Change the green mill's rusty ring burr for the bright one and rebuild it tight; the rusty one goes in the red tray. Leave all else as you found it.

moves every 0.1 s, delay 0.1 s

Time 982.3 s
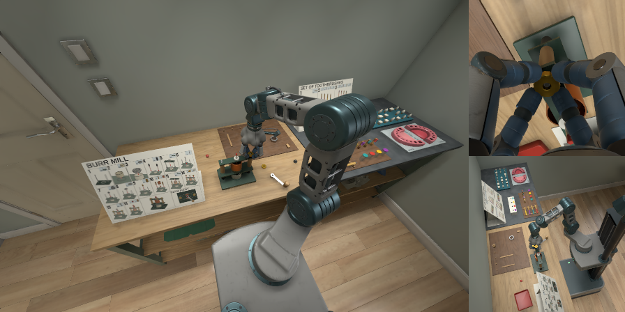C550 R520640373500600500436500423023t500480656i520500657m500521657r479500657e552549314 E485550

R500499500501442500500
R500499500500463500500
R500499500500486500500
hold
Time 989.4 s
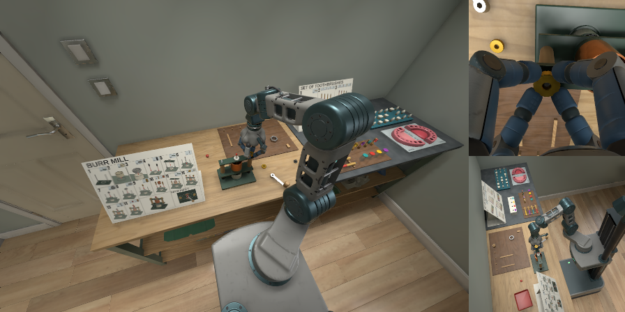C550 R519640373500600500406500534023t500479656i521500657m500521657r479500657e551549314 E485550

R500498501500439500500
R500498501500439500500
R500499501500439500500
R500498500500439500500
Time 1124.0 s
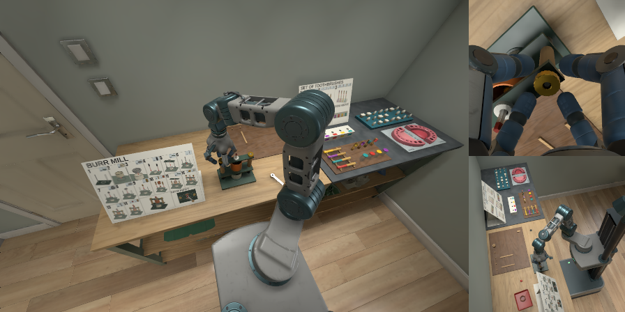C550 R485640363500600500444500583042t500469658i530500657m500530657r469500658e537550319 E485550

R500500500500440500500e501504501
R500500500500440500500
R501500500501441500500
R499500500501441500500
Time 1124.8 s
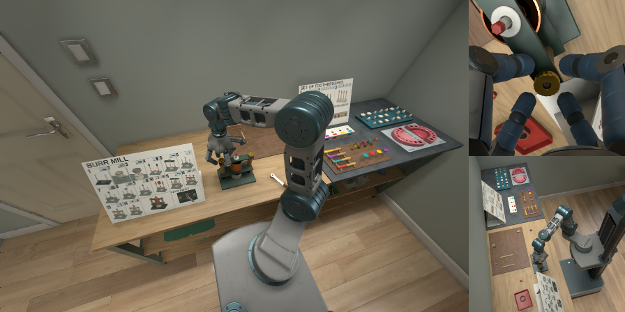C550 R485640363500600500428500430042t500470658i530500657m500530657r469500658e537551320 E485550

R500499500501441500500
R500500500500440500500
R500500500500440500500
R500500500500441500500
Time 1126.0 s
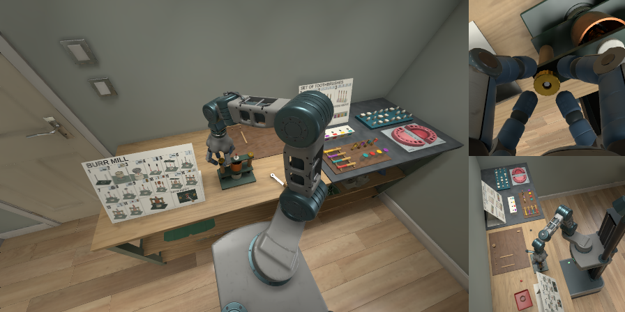C550 R485640363500600500556500417026t500478658i523500658m500523657r478500658e537551320 E485550

R500500500500508500500t500501499i498500500m500498500r503500499
R501500500500527500500t500506497i494500497m500495497r507500497e503503499
R500501500500547500500t500510496i488500494m500489494r512500494
R500500500500557500500t500513494i484500491m500485492r517500491
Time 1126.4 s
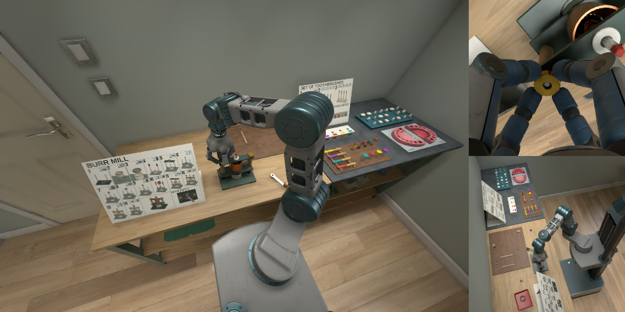C550 R485640363500600500531500405024t500479658i521500658m500522658r479500658e537552319 E485550

R500500500500560500500i485500492
R500500500500560500500r516500492
R500500499500560500500t500511495
R500499500500559500500
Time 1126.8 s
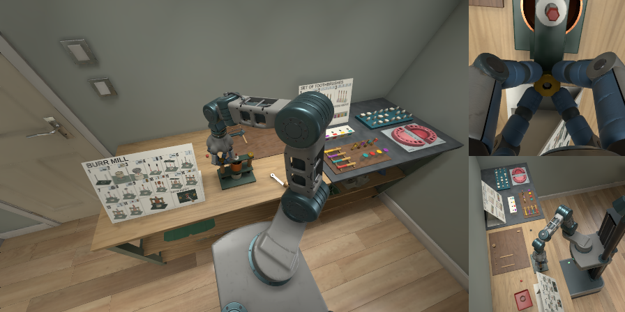C550 R485640363500600500439500421022t500480658i521500657m500521657r480500658e537551319 E485550

R500499500500559500500
R500500500500560500500
R500500500499560500500
R500499500499560500500
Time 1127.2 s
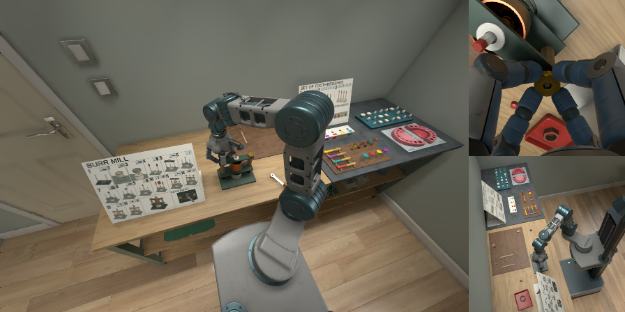C550 R485640363500600500400500496022t500480658i521500657m500521657r480500658e537551319 E485550

R500499500500559500500e501503500
R500500500500559500500
R500499500500560500500
R500500500500560500500
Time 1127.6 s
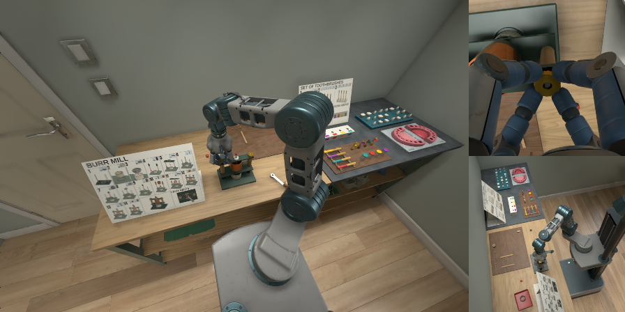C550 R485640363500600500433500574022t500480658i521500657m500521657r480500658e536551320 E485550

R500500500500560500500
R500499500500560501500
R500499500500559500500
R500499500500559500500
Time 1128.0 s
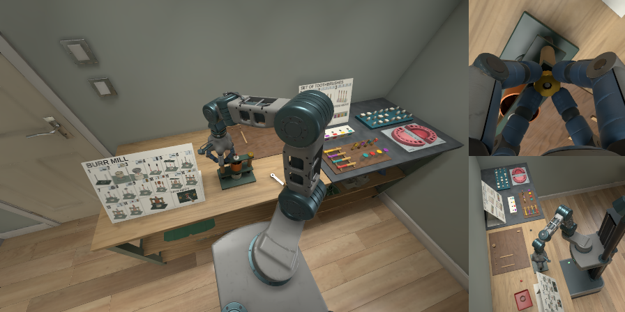C550 R485640363500600500513500599022t500480658i521500657m500521657r480500658e536551319 E485550

R500500500500560500500
R500500500500560500500
R500499500500560500500
R500499500500559500500e502502500
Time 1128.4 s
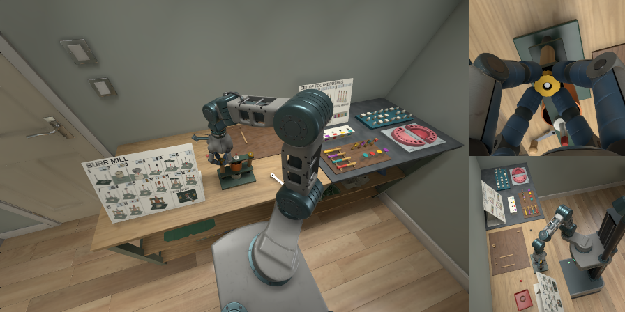C550 R485640363500600500578500562022t500480658i521500657m500521657r480500658e536550319 E485550

R500500500500559500500
R501499500501560500500
R500499500500556500500
R501499500500535500500
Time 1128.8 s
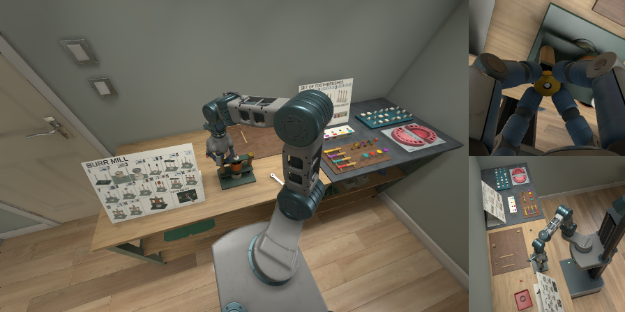C550 R485640363500600500596500471022t500480658i521500657m500521657r480500658e537550319 E485550

R501499500500513500500
hold
hold
R500499500500499500500t500508497i489500495m500489495r512500495
R500499500500498500500t500503499i496500498m500496498r504500498
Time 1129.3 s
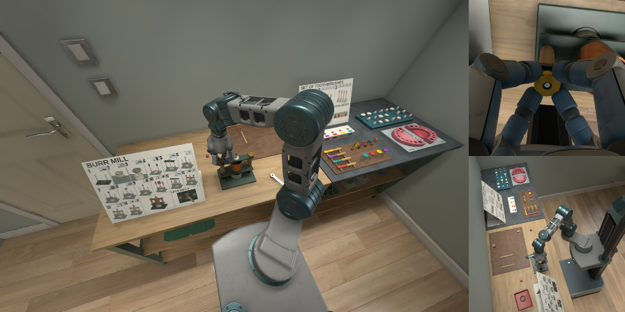C550 R485640363500600500592500460022t500480658i521500657m500521657r480500658e536550319 E485550

R501499500500497500500t500499500i501500500m500501500r499500500
R500500500500492500500t500497500i503500500m500503500r497500500
R500500500500473500500t500495500i505500500m500505500r495500500
R500500500500453500500t500490499i510500500m500510500r490500499
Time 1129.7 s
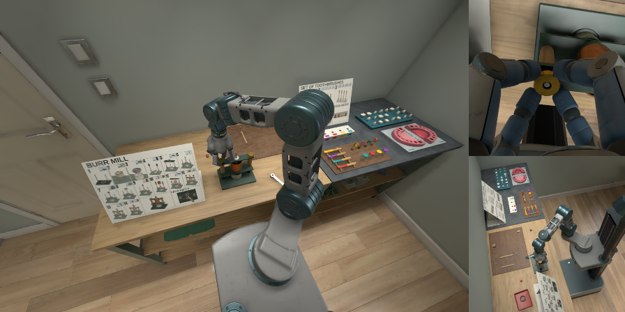C550 R485640363500600500596500470028t500477658i523500657m500523657r477500658e536550319 E485550

R500500500500442500500t500492499i507500500m500506500r493500499
R500500500500440500500t500496500i504500500
R500500500500440500500r499500500
R500500500500441500500
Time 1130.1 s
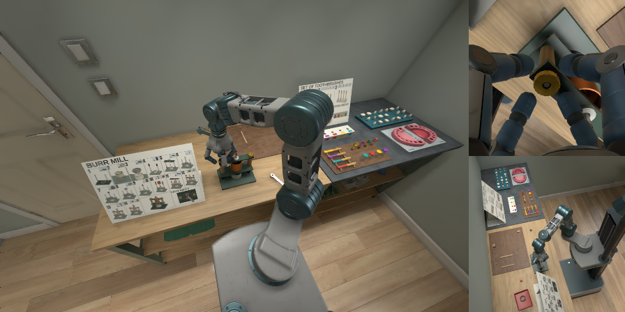C550 R485640363500600500586500551043t500469658i531500658m500530657r469500657e536550319 E485550

R500500500500441500500
R500500500500441500500
R500500500500440500500
R501500500500440500500
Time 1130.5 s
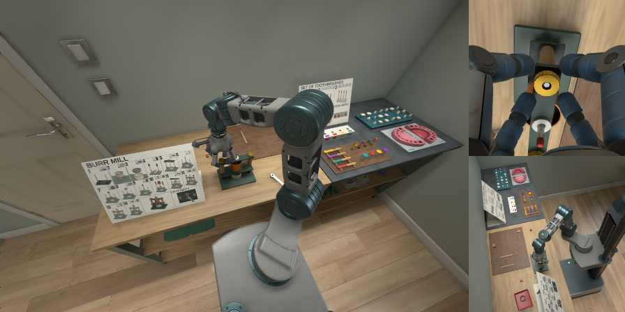C550 R485640363500600500528500596042t500469658i531500658m500530657r469500657e536550319 E485550

R501500500500441500500
R500500500500441500500e503504500
R499500500500440500500
R500500499500440500500
